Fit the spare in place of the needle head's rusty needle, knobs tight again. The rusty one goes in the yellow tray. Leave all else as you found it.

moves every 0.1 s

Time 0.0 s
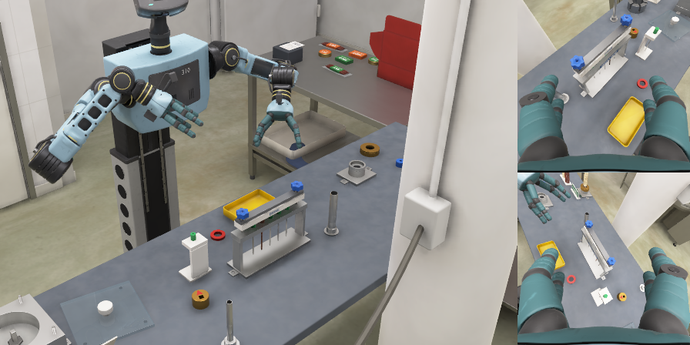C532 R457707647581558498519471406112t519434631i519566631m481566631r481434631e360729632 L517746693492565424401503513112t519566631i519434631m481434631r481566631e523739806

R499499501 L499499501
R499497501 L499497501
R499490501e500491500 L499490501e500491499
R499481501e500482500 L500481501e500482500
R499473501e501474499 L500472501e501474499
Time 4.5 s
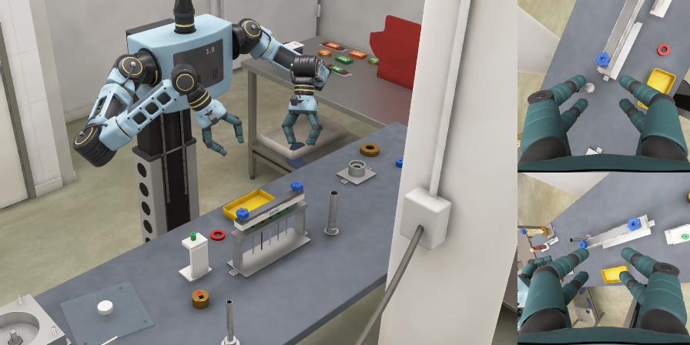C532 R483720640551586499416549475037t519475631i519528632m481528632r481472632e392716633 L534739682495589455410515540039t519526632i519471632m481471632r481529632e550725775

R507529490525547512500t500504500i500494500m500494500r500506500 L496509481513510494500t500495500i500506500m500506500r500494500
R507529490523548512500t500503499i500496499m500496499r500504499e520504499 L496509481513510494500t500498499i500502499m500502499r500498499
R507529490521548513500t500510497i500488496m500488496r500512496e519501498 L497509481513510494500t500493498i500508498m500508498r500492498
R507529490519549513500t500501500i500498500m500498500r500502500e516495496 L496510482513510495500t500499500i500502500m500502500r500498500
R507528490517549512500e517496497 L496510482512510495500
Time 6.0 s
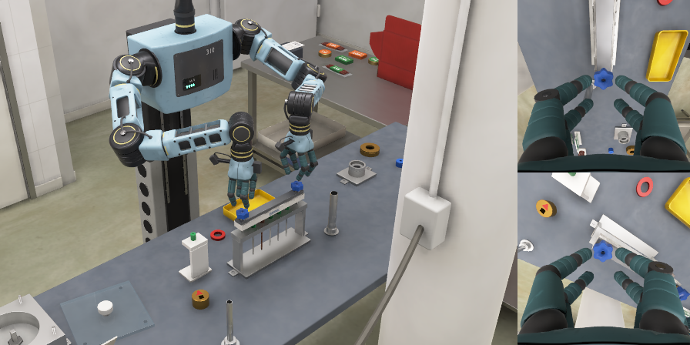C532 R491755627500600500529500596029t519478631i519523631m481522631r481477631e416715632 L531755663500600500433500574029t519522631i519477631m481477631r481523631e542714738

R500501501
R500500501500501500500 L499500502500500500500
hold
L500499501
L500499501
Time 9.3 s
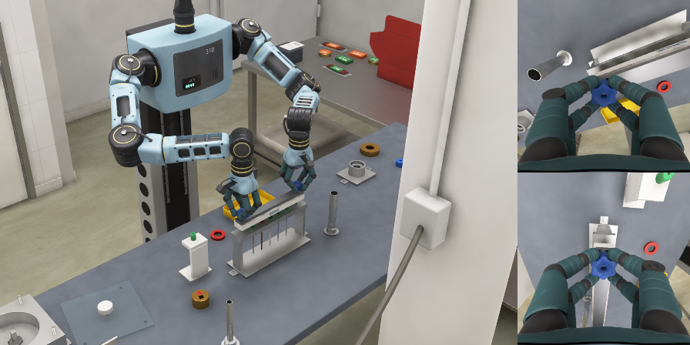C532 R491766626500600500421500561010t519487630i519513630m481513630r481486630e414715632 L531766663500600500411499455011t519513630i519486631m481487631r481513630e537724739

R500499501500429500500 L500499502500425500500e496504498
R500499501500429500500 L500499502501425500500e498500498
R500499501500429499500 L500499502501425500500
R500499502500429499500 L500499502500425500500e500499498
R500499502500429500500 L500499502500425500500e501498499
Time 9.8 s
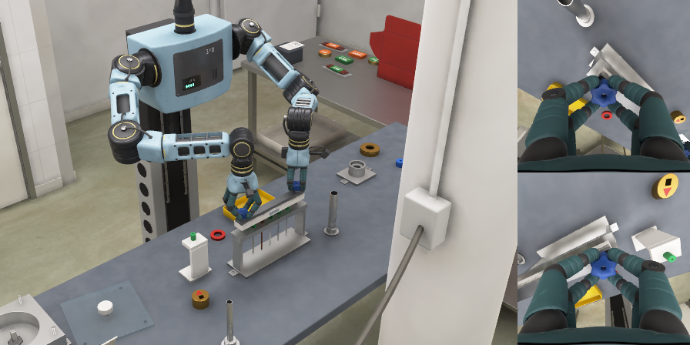C532 R491766626500600500408500462010t519487630i519513630m481513630r481486630e414712631 L531766663500600500500500400011t519513630i519486631m481487631r481513630e536725738

R500499502500429500500 L501499502500425500500
R500499502500429500500 L501499502500425500500e500497498
R499499502500429499500 L501499502500425500500
R499499502500429499500 L500499502500425500500e501497498
R499499502500429500500 L500499502500425500500
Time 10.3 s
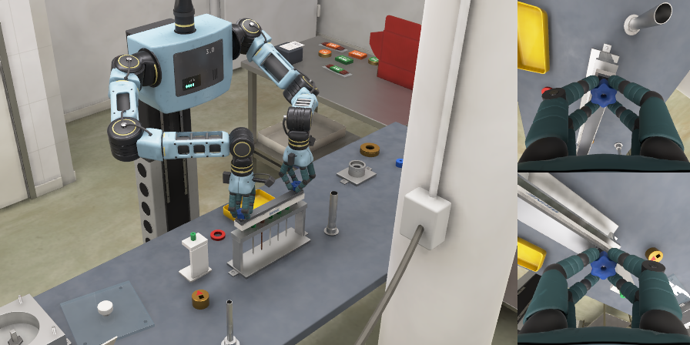C532 R491766626500600500487500401010t519487630i519513630m481513630r481486630e414709630 L531766663500600500589500455011t519513630i519486631m481487631r481513630e536725738

R499499502500429500500 L500499502500425500500e501498499
R499499502500429500500 L500499503500425500500
R499499502500431500500 L500499503500428500500e502496500
R499499502500441500500 L500499502500439500500
R499499502500455500500t499509496i500483492m500483492r500518492 L500499502500453500500t499488495i500518492m500517492r500483492
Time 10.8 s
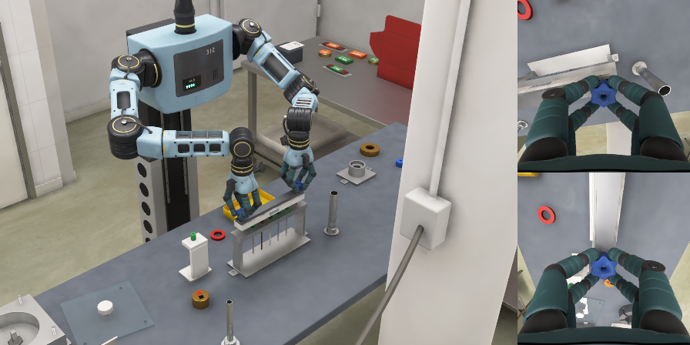C532 R491766626500600500577500437010t519487630i519513630m481513630r481486630e414707629 L531766663500600500583500556011t519513630i519486631m481487631r481512630e536725738

R499499501500473500500t500503499i500494498m500494498r500506498 L500499502500472500500t500496499i500506498m500506498r500494498
Rt500499500i500501500m500501500r500499500 Lt500501500i500499500m500499500r500501500
Rt500497500i500503500m500503500r500497500 Lt500503500i500497500m500497500r500503500
Rt500495500i500504500m500504500r500495500 Lt500505500i500496500m500496500r500505500
Lt500507500i500495500m500494500r500507500
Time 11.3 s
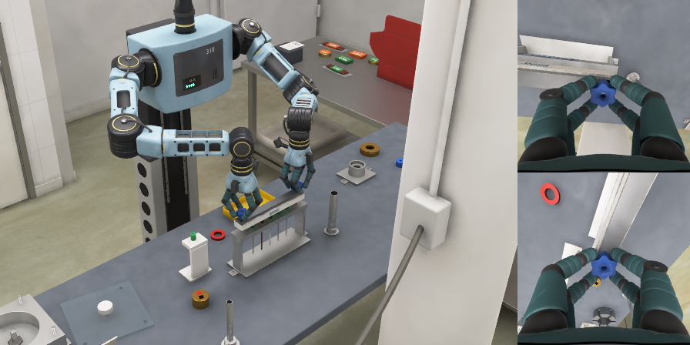C532 R491766626500600500590500456017t519484630i519517631m481516631r481483631e414707629 L531766663500600501567499575017t519516631i519483631m481483631r481515631e536725738

Rm500503500 Li500495499m500494499r500508500
Rt499500500r500499500 Lt499503500i500497500m500496500r500504500
R500499502t500501500m500501500 Li500499500m500499500
hold
Rt500499500i500501500m500501500r500499500
Rt500498501i500502500
Rt500497501m500502500
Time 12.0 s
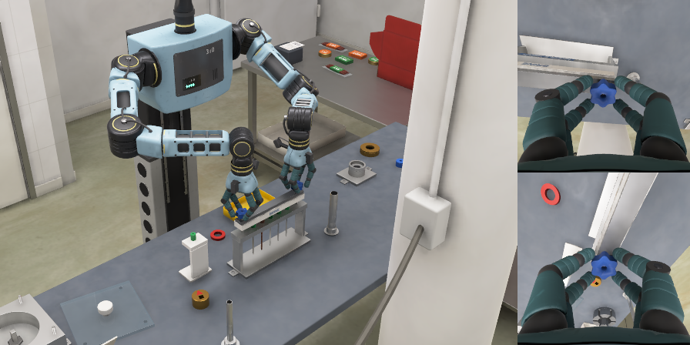C532 R491766627500600500590500456023t519481631i519520631m481520631r481480631e414707629 L531766663500600501567499574026t518521631i519479631m481479631r481521631e536725738

Rr500499500
Ri500501500
R500500501500506500500 L500500502499505500500
R500500501500517500500 L500500502499516500500
R500499501500534500500 L500500502500533500500
R500499501500552500500 L500499502500551500500
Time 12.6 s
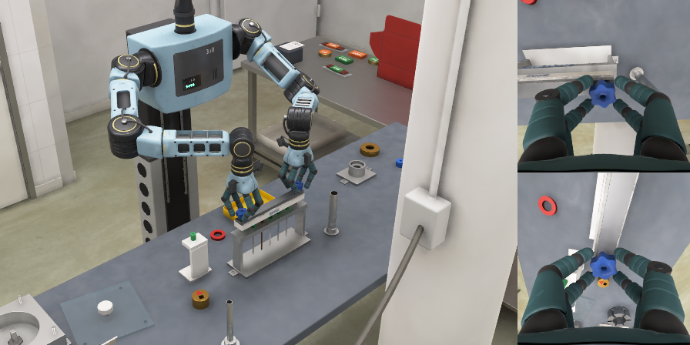C532 R491766626500600500576500436025t519479631i519521631m481521631r481479631e414707630 L531766663500600500583500556026t518521631i519479631m481479631r481521631e536724738

R500499501500565500500 L499499501500565500500
R499499501500572500500 L499499501500572501500
R499500501499574500500 L499499501500574500500
R499500501499575500500 L500499502500574500500
R500499502499575500500 L500499501500574500500
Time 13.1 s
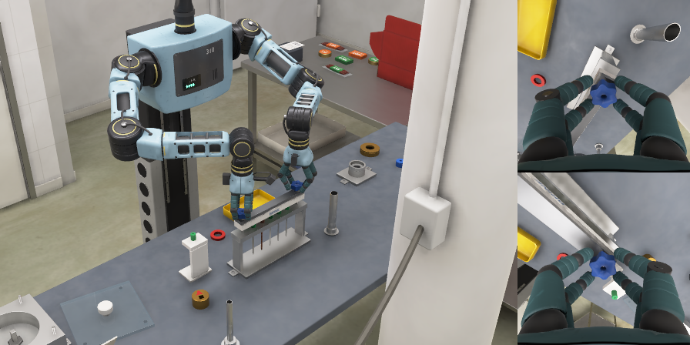C532 R491766626500600500481500402025t519479631i519521631m481521631r481479631e414709630 L531766663500600500590500456026t518521631i519479631m481479631r481521631e540719739

R500499502500575500500 L500499501500575500500
R500499502500575500500 L500499501500575500500
R500500501500575500500 L500499502500575500500
R500500501500575500500 L499500502500574500500
R500500501500574500500 L499499501500574500500
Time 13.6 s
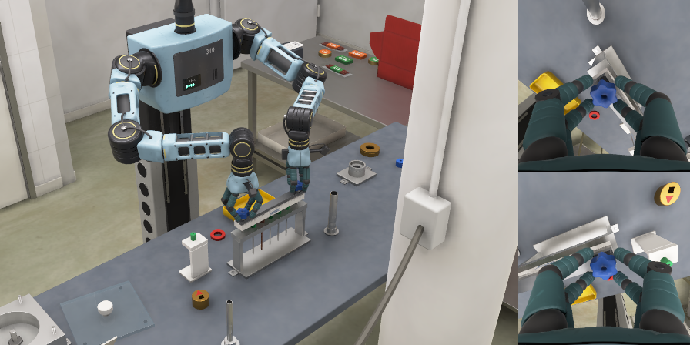C532 R491766626500600500404500473025t519479631i519521631m481521631r481479631e414712631 L531766663500600500501500400026t518521631i519479631m481479631r481521631e542714739

R500499501499574500500 L499499501500574500500
R499499501500575501500 L500499501500575501500e501494498
R499499502500575501500 L500500502500575500500
R500500501500575500500 L500500502500575500500
R500500501499575500500 L500499501500574500500
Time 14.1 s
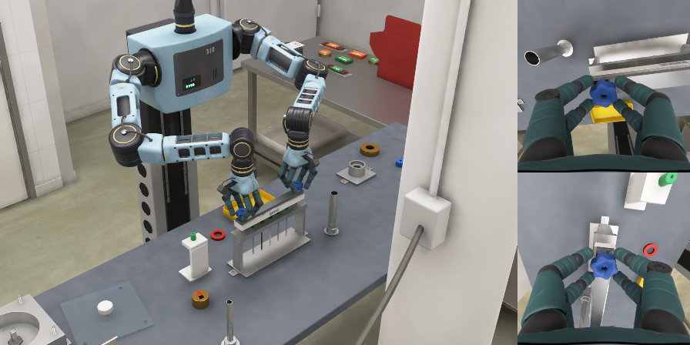C532 R491766626500600500432500574025t519479631i519521631m481521631r481479631e414715632 L531766663501600500411501454026t518521631i519479631m481479631r481521631e543711739

R500500501500575500500 L500499501500574500500
R499499501500575500500 L499499501500574500500
R500499501500575500500 L500499501500575500500
R500499502500575501500 L499499502501575501500
R500500502500575501500 L500499502501575501500
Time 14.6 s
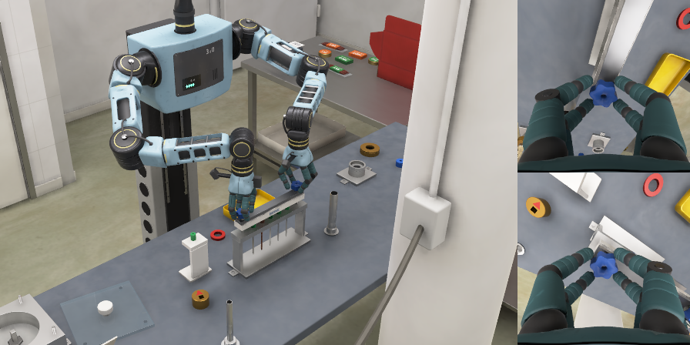C532 R491766626500600500536500593025t519479631i519521631m481521631r481479631e415718633 L531766663501600500419500558026t518521631i519479631m481479631r481521631e544708738

R500500501500568500500t500505500i500495500m500496500r500505500 L500499501500567501500t500496500i500505500m500505500r500496500
R499500501500555500500 L500500501500554500500
R499499501500537500500m500496500 L499500501500537500500t500496500i500505500m500505500r500496500
Rt500499500i500501500m500496500r500505500 L499499501500520500500t500496500i500505500m500505500r500496500
Ri500501500m500496500r500505500 Lt500496500i500505500m500505500r500496500
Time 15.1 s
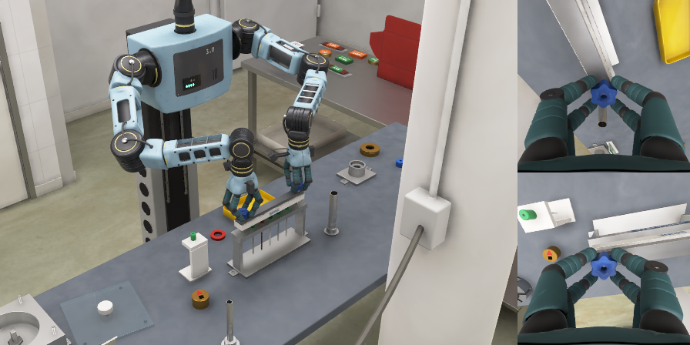C532 R491766626500600501584500554019t519483631i519517631m481516631r481484631e415721634 L531766663500600500469500595016t518516631i519484631m481484631r481517631e545706738

Rm500496500r500502500 Lt500496500i500505500m500499500r500496500
Rm500498500r500499500 Lt500499500i500502499m500502499r500499500
Rt500504499i500495498m500496498r500505498 Lt500496498i500507497m500507497r500494498
R500499501500494500500t500507498i500490497m500491497r500510496 L500500502500494500500t500493497i500512495m500513495r500489496
R500499501500484500500t500509497i500486495m500488495r500514494 L499500502500483500500t500494497i500510496m500510496r500491496
R500499502500467500500t500505498i500492497m500492497r500509496 L499499502500467500500t500495498m500509497r500493497e498506500
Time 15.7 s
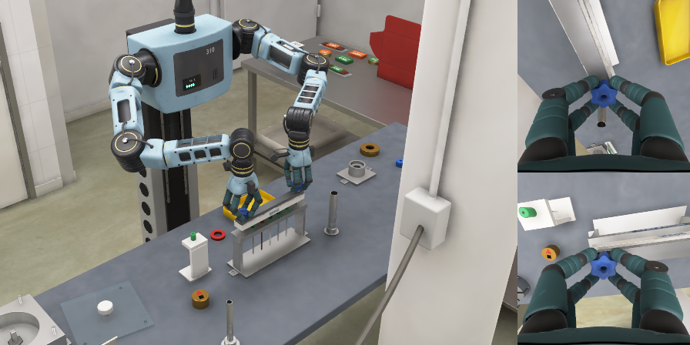C532 R491766626500600501581500559015t519485630i519516630m481513630r481486631e415721634 L531766663500600500464500593013t518515630i519486631m481486631r481515631e545706738

R499499502500449499500r500509497 L499499502500448500500i500508497
R499499502500435499500r500508497 L499499502500435500500
R499498501500428500500i500491497m500493497r500509497 L499499502500428499500t500494498i500510496m500511496r500492497
R499499501499426500500t499505498i500489496m500491496r500511496 L499499502500426499500i500511495m500512495r500490496
R499499501500425500500t499506498i500488495m500490495r500512495 L499499501500425499500t500493498i500512495m500513495r500489496
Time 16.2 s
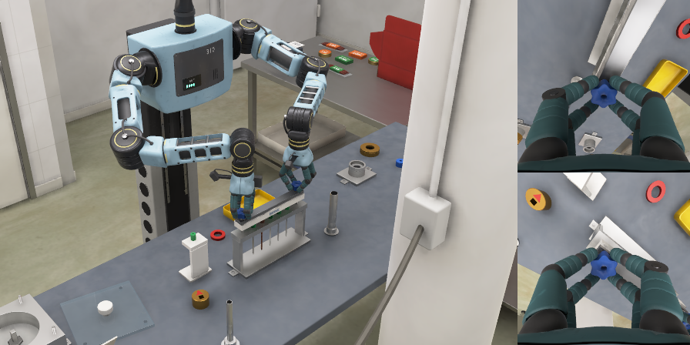C532 R491766626499600501504500600015t519485630i519516630m481513630r481487630e415717633 L531766663500600501404500529012t519515630i519486631m481486631r481515630e544709738

R499498501500425499500 L499499501499425499500
R499498501500425500500 L499499501499425499500
R499498500500425499500i500488496m500490496 L499499501499425500500
R499498500500425500500 L499499501500425500500e496509499
R499498500500425500500 L499499501500425500500
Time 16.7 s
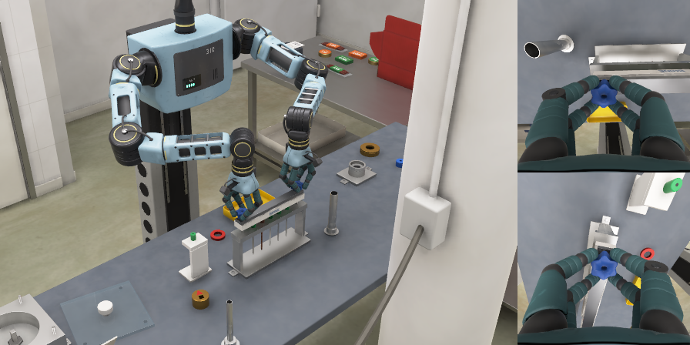C532 R491766627499600500413499548014t519486630i519516630m481513630r481487630e415714632 L531766663500600500431500428012t519515631i519487631m481486631r481514630e543711738

R499498500500425499500 L499499501500426500500
R499498500500425499500 L499499501500426499500
R500499500500425499500 L499499501500425499500
R500498500500425500500 L499499501500425500500
R500498500500425500500 L499499501500425500500e494511499
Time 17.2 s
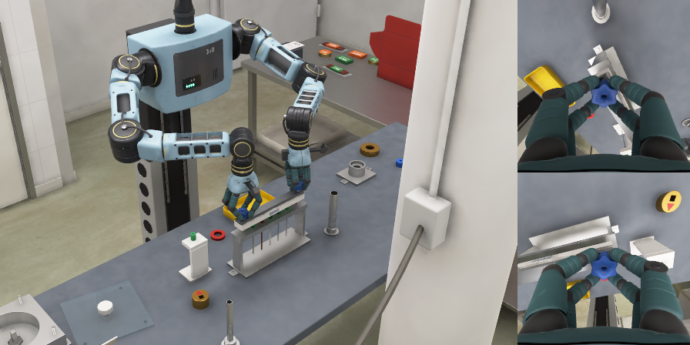C532 R491766627500600500417500444014t519486630i519516630m481513630r481487630e414711631 L531766663500600500533500406012t519515631i519487631m481486631r481514630e542715739

R500498500500425500500 L500499501500425500500
R500498500500425499500 L500499501500425500500
R501498500500425499500 L500499501500425500500
R501498500500425499500 L500499501500425500500
R501498501500425500500 L500499501500425500500
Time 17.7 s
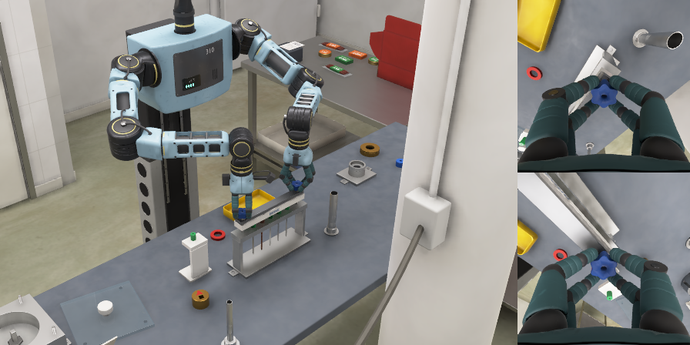C532 R490766626500600500514500401014t519485630i519515630m481513630r481487630e414708630 L531766663500600500599500487012t519515631i519487631m481486631r481515630e540720739

R501498501500425500500 L500499501500426500500e490512497
R501499501500432500500 L500499501500433500500
R501499501500445500500 L500499502500446500500
R501498502500463500500t500503499i500494498m500495498r500506498 L500499502500463500500t500496499i500506498m500506498r500495498
R501499502500480500500t500501500i500501500m500501500r500499500 L500499502500480500500t500501500i500499500m500501500r500499500
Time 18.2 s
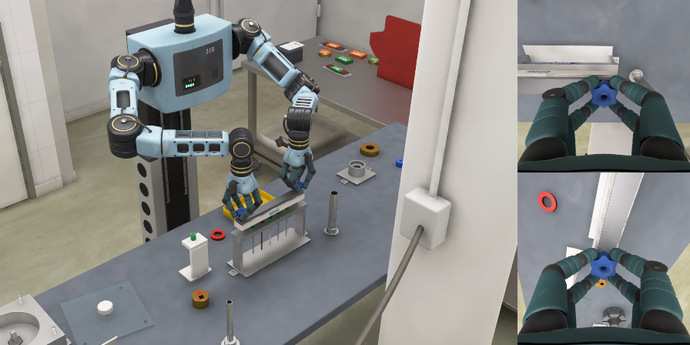C532 R491766626500600500586500450014t519485630i519515630m481513630r481487630e414706629 L531766663500600500571500570012t519515631i519487631m481486631r481515630e537724738

Rt500498500i500502500m500502500r500498500 Lt500502500i500498500m500498500r500502500
R500499502t500496500i500504500m500504500r500497500 Lt500504500i500496500m500496500r500504500
Lt500504500i500496500m500496500r500504500
hold
Ri500501500 Li500497500m500497500
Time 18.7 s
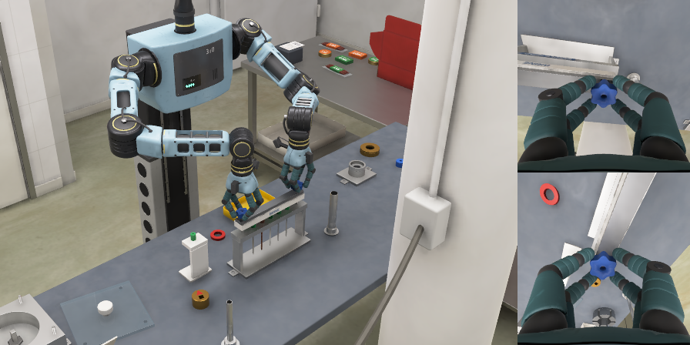C532 R491766626500600500590500456022t519481630i519519630m481516630r481483631e414706629 L531766663500600500566500575022t519520631i519482631m481482631r481519631e536724738

Rt500501500 Lr500501500
Rr500500499 Lt500501500i500498500m500498500r500501500
Lr500501500
Lr500501500
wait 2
R500499501500512500500 L499499501500511500500
R500499501500525500500 L499499501500524500500
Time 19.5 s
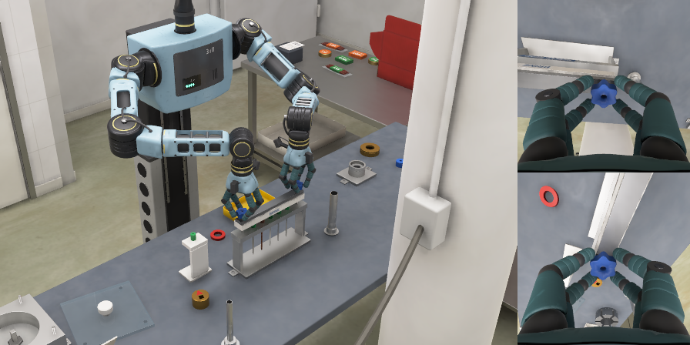C532 R491766626500600500587500450022t519482630i519519630m481517630r481483630e414706629 L531766663500600500571500571025t519521631i519479631m481479631r481521631e536724738

R500499501500545500500 L500499501500544500500
R499499502500560500500 L500499501500559500500
R500499502500570500500 L500500502500569500500
R500499501500574500500r500500501 L500499502500573500500
R500500501500575500500 L500500502500575500500
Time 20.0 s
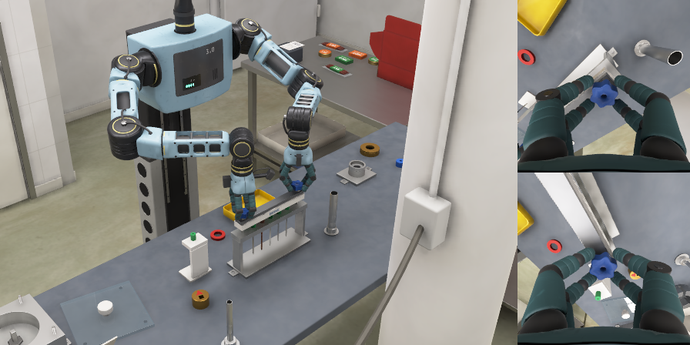C532 R491766626500600500513500401022t519482630i519519630m481517630r481482630e414708630 L531766663500600500599500488025t519521631i519479631m481479631r481521631e539720738

R500499501500575500500 L500499501500575500500
R500499502500575500500 L500499501500575501500
R500499502500575500500 L500499502500575501500e503493499
R500499501500575500500 L500499502500575500500
R500499501500575501500 L499500502500575500500
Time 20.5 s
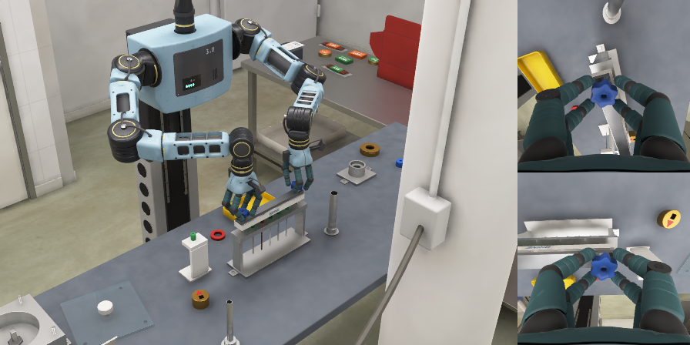C532 R491766626501600500417501444022t519482630i519519630m481518630r481482631e414711630 L531766663500600501533501406025t519521631i519479631m481479631r481521631e541716738

R500499501500575501500r500501499 L499499501499575500500
R500500502500576501500 L500499501500575501500
R500499501499576500500 L500499502500575501500
R499500502499575500500 L500499501500575500500
R499499501500575500500 L500500502499575500500
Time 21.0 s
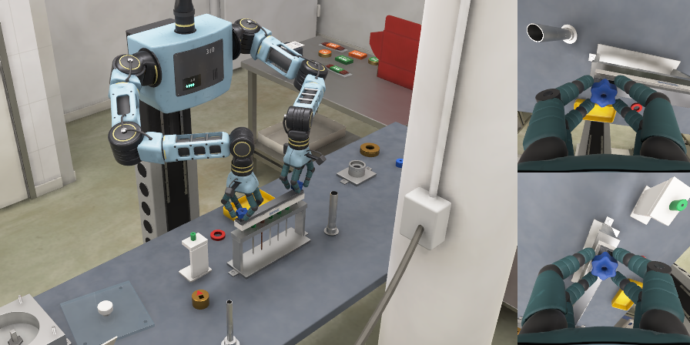C532 R491766626500600500413500550022t519482630i519519630m481518630r481483630e414713631 L531766663500600501431500428025t519521631i519479631m481479631r481521631e543712738

R500500501500575500500 L500499501499575500500
R500500501500575500500 L500499501500574501500
R500499501500575500500 L500499501500574500500
R499499501500576500500 L500499501500575500500
R500499501500576500500 L499500502500575500500
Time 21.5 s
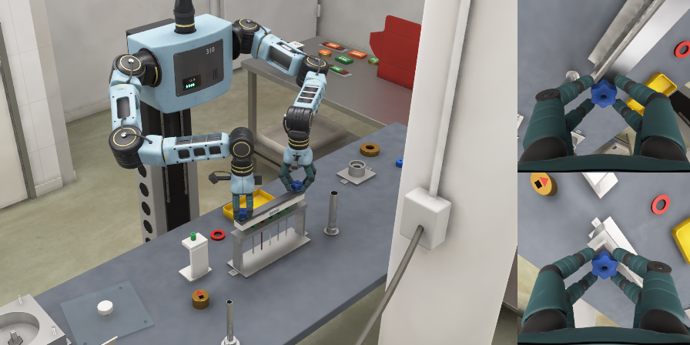C532 R491766626500600500506500600022t519482630i519519630m481517630r481483630e414717633 L531766663500600500405500530025t519521631i519479631m481479631r481521631e544708738

R499500502500575501500 L500499502500575500500e500498499
R500500502500573500500t499503501i500497501m500497501r500503501 L499500502500573500500t500495500i500505500m500505500r500496500
R500499501500562500500 L500499501500561500500
R499499501500547500500t500503501i500496501m500497501 L500499501500547500500m500505500r500496500
R499499501500528500500t500499500i500501500m500496500r500498500 L500499501500528500500t500495500i500505500m500505500r500496500
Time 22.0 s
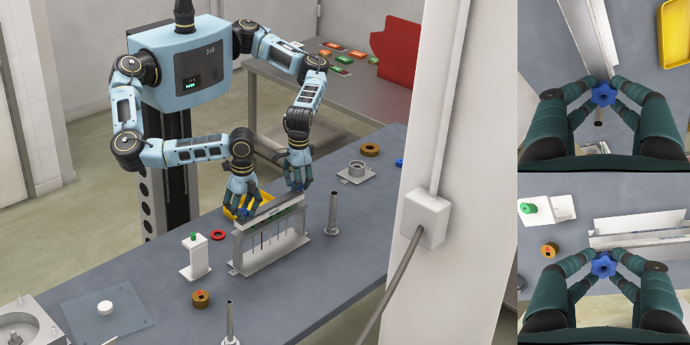C532 R491766626500600500583500556018t519483632i519517632m481515631r481485631e415720634 L531766663500600500465500594017t519516631i519483631m481484631r481517631e545707738

Ri500501500m500495500 Lt500501500i500505500m500499500r500496500
Rt500504498i500495498m500495498r500505498 Lt500501500i500502500m500499500r500496500
R500500501500501500500t500509497i500489496m500491496r500511497 Lt500497499i500504498m500505498r500496499
Rt500507498i500491497m500493497r500509498 Lt500493498i500509496m500511496r500492497
R500499501500498500500t500506498i500491497m500491496r500508497 L499500501500498500500r500492496
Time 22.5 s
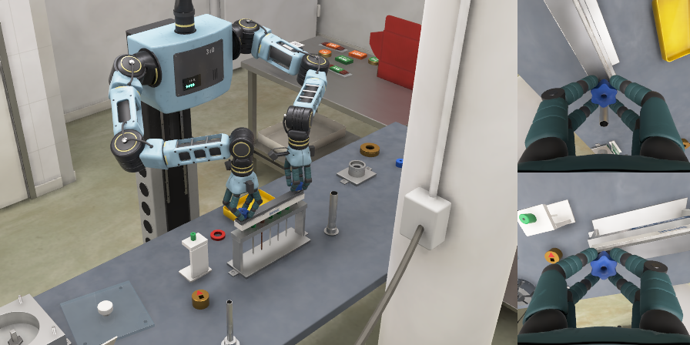C532 R491766626500600500587500550015t519485631i519516631m481514631r481486631e415721634 L531766663500600500471500596013t519515631i519485631m481486631r481515631e545707738

R500499502500489500500i500491497r500508497 L499500501500489500500m500509497r500492496
R500499502500476500500t500506498m500491496 L499499502500476500500i500509497r500492497
R500499501500456500500i500490497r500509497 L499499502500457500500m500509497
R499499501500440500500 L499499502500441500500
R499499501500430500500t499507498i500489496m500491496r500510496 L499499502500431500500t499494498i500510497m500510497r500491497
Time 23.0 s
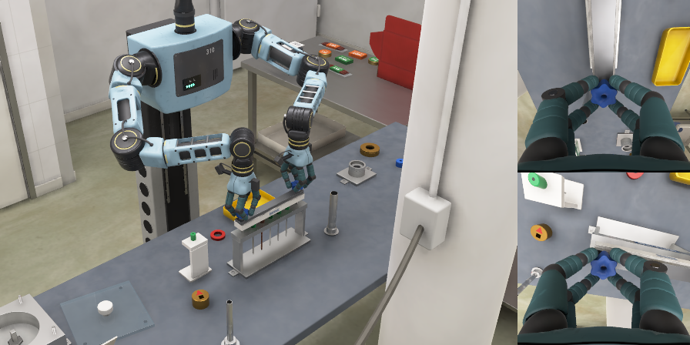C532 R491766626500600500549500587014t519485630i519516631m481513630r481487630e415719634 L531766663500600500427500568012t519514631i519486631m481486631r481514630e544707738

R499499501500426500500i500488496m500490496r500511496 L499499501500426500500t499493497i500511496m500512496r500490496
R499499501500425500500t499508498i500486495m500488496r500512496 L499499501500425500500i500512495m500513495r500489496
R499499501500425499500 L499499501500425500500
R499499501500425499500m500488495 L499499501500425500500t500493497
R499499501500425499500 L499499502500425499500
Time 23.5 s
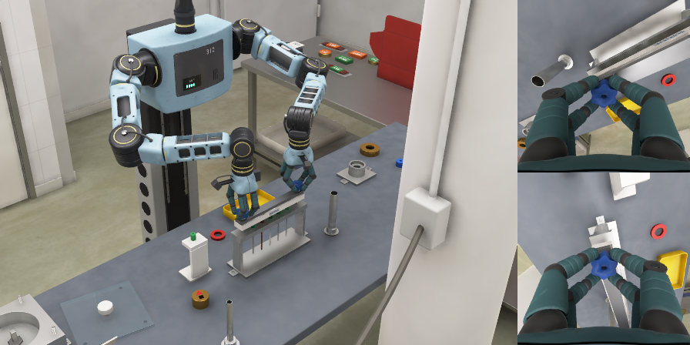C532 R491766627500600500444500583014t519486631i519516631m481513631r481488631e414715632 L531766663500600501406500465012t519514630i519486631m481486631r481514630e544709738

R499499501500425500500 L499499501500425499500e496510500
R499499500500425500500 L499499501500425499500
R499499500500424500500m500489496r500511495 L499499501500425500500
R499499500500424499500 L499499501500425500500
R499499500500424499500 L499499501500425500500
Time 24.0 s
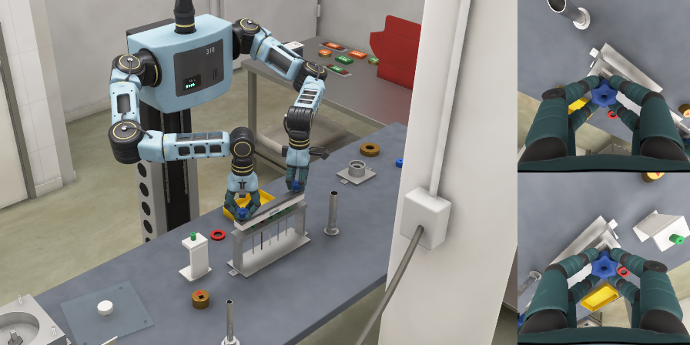C532 R491766627500600500401500486013t519486631i519516631m481513631r481487631e414712631 L531766663499600500489500401012t519514630i519487631m481486631r481514630e543713738

R500499500500425499500 L499499501500425499500
R500499500500425500500 L499499501500425499500
R500499500500425500500 L500499501500425499500
R500499500500425500500 L500499501500425500500e493512498
R500499500500424499500 L500499501500425500500
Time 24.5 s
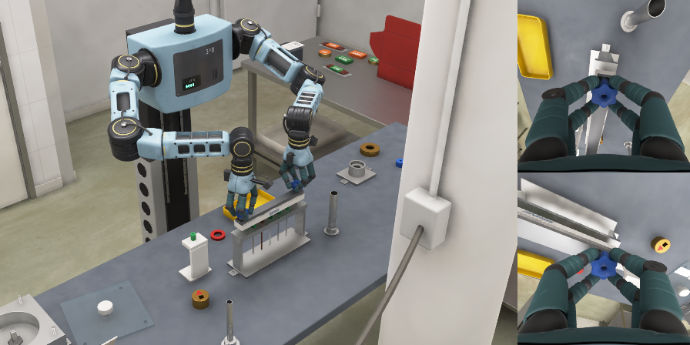C532 R490766627500600500468500405013t519486631i519515631m481513631r481487631e414709630 L531766663500600500584500446012t519514630i519487630m481486631r481514630e541717739

R501499500500424499500 L500499501500425500500
R501499500500424499500 L500499501500425500500
R501499501500425500500 L500499501500425500500
R501499501500427500500 L500499501500428500500
R501499501500438500500 L500499501500439500500
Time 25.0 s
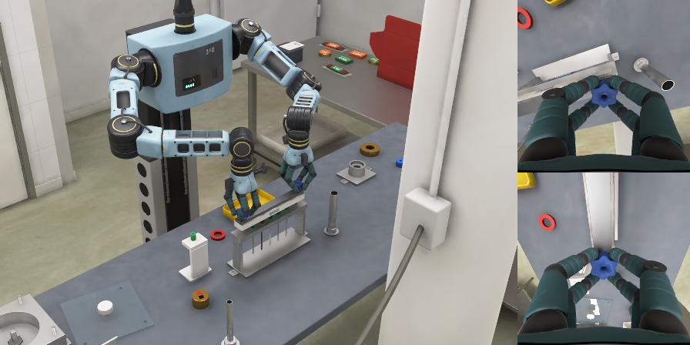C532 R491766626500600500570500429013t519486631i519515631m481513631r481487631e414707630 L531766663500600500587500549012t519514630i519487630m481486631r481514630e538722738

R501499501500453500500t500506497i500490496m500492496r500510496 L500499502500453500500t500494498i500508497m500509497r500492497
R501499501500472500500t500502499i500497499m500497499r500503499 L500499502500472500500t500498499i500503499m500503499r500497499
Rt500499500i500501500m500501500r500499500 Lt500501500i500499500m500499500r500501500
R500499502t500497500i500503500m500504500r500497500 Lt500503500i500497500m500497500r500503500
R500499502500499500500t500495500i500505500m500506500r500496500 Lt500504500i500496500m500496500r500505500
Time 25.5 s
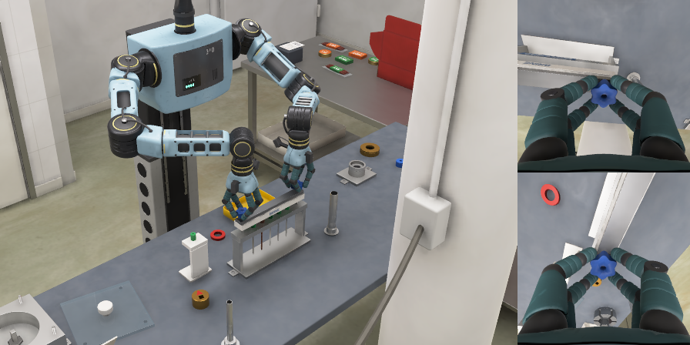C532 R491766626500600500590500455018t519483631i519517631m481515631r481484631e414706629 L531766663500600500566500575016t519516630i519484631m481484631r481516631e537723738

Rt499494500i500506500m500508500r500494500 Lr500504500
Ri500504500m500507500r500494500 Li500497500
Rt499498500i500501500m500504500r500496500 Lm500498500
Rm500501500r500499500 Lt500501500i500498500m500498500r500501500
Rt500501500 Lt499502500i500498500m500498500r500501500
Lt499502501
Lm500499500
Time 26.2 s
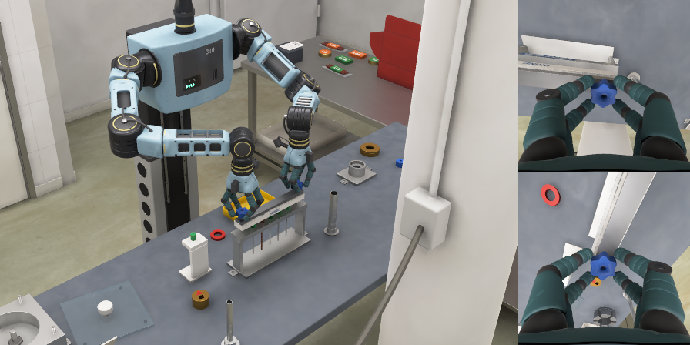C532 R491766626500600500590500456026t518479631i519521631m481521631r481479631e414706629 L531766663500600500567500575026t518521631i519479631m481480631r481520631e537723738

Lr500501500
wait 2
R500499501500511500500 L499499501500511500500
R500499501499525500500 L499499501500524500500
R500500501499545500500 L500499501500544500500
R499500502499560500500 L500499502500559500500
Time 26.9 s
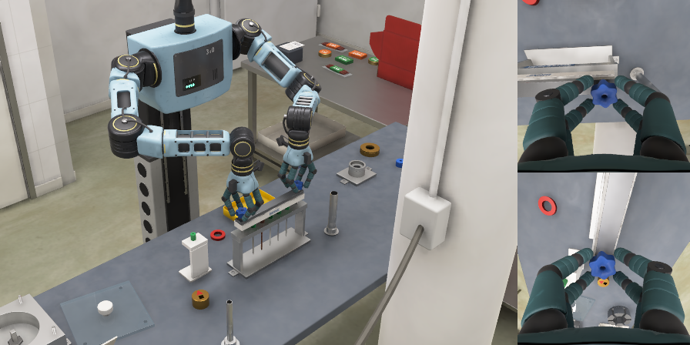C532 R491766626500600500576500435026t518479631i519521631m481521631r481479631e414707629 L531766663500600500583500556026t518521631i519479631m481479631r481521631e538722738

R499499502500570500500 L500499502500569500500
R500499502500574500500 L500500502500573500500
R500499501500575500500 L500499501500575500500
R500499501499575500500 L500499501500575500500e504491500
R499499501499575500500 L500499501500575500500
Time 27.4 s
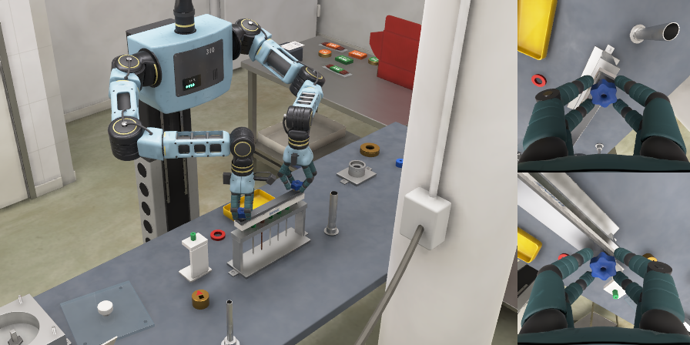C532 R491766626500600500480500402026t518479631i519521631m481521631r481479631e414709630 L531766663500600500590500456026t518521631i519479631m481479631r481521631e541717738

R499499502499575500500 L500499501499575500500
R499500502500575500500 L500499502499575500500
R500500501500575500500 L499499502500575500500
R500499501500575500500 L499499502500575500500
R500499501500576500500 L500500501500575500500
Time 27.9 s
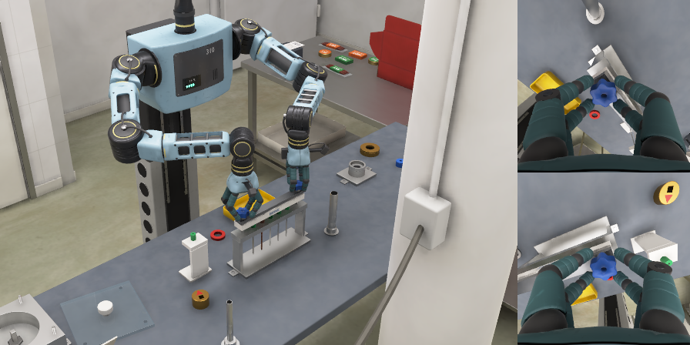C532 R491766626500600500403500474026t518479631i519521631m481521631r481479631e414712631 L531766663500600500500500400026t518521631i519479631m481479631r481521631e543713739

R500499501500576500500 L500499501500575501500
R500500502500575501500 L500500502500575500500
R500500502500575501500 L500499502500575500500
R500499502500575501500 L500499501500575500500e500496499
R499499501499575501500 L500499501500575500500
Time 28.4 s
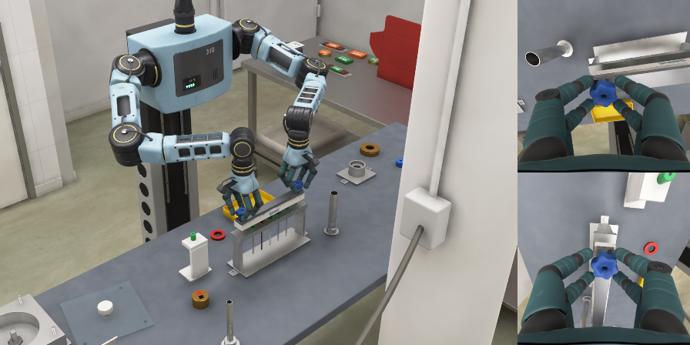C532 R491766626500600501434499576026t518479631i519521631m481521631r481479631e415715632 L531766663500600500410500455026t518521631i519479631m481479631r481521631e544710738

R499499501500575500500 L499499501500575500500
R499499501500575500500 L499499501500575500500
R500500501500576500500 L500500502500575501500
R500500502500576501500 L500499501500574501500
R500500502500573501500t500505500i500495500m500496500r500505500 L500500502500572501500t500494500i500505500m500505500r500496500
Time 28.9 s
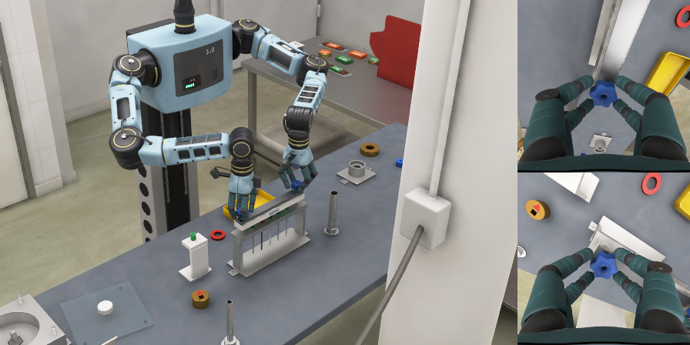C532 R491766626500600501539499592026t518479631i519521631m481521631r481479631e415718633 L531766663500600500420500560026t518521631i519479631m481479631r481521631e544707738

R500499501500562500500 L500499501500561500500
R499499501500547500500t500505500i500495500m500496500r500505500 L500499501500547500500t500494500m500505500r500496500
R499499501499528500500t500499500i500495500m500496500r500505500 L499499501500528500500t500499500i500505500m500505500r500496500
R500499501500514500500t500499500i500501500m500496500r500505500 Li500505500m500501500r500496500
Ri500501500m500496500r500505500 Lm500499500r500495500
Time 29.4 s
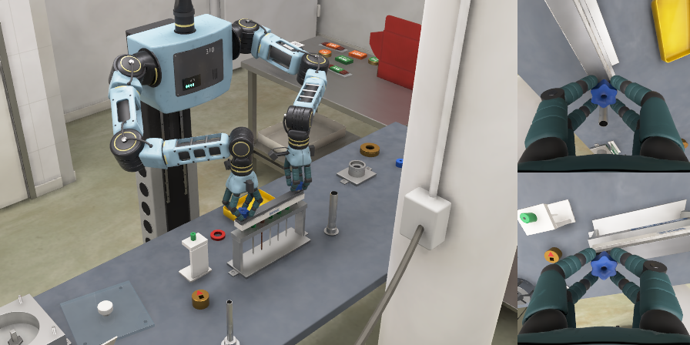C532 R491766626500600500587500550018t518482631i519516631m481516631r481485631e415720634 L531765663500600500471500596015t518516632i519485631m481484631r481517631e545706738

R500499501500501500500m500495500r500499500 L500500502500501500500t500496499i500503499m500504499r500497499
Rm500495500 Lt500492498i500507497m500509497r500493498
R499500502500497500500t500503499i500495499m500497499r500506498 L500500502500498500500t500492497i500508496m500511496r500492496
R499500502500488500500t500507498i500490497m500492497r500511496 L500500501500489500500i500509496
R499500501500475500500i500489497m500492496r500512496 L500499501500476500500r500493497
